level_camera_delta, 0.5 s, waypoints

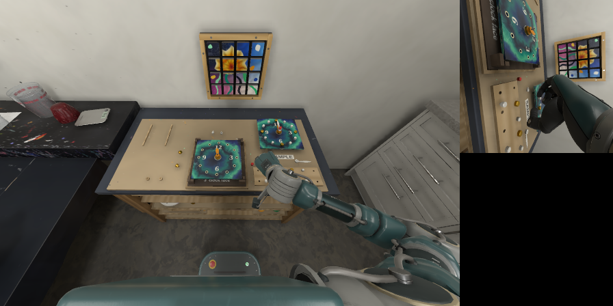R 159 544 321, 46 80 38, -60 -4 80, 15, tips 18 26 107, 17 68 108, 7 44 74, -10 40 66, -21 39 60. Base. Head 0 54. Camera 1454, 0 81 59, 100 0 0

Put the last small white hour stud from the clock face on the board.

R497506478471533554501t500500500i500499500m500500500r500500500l500500500
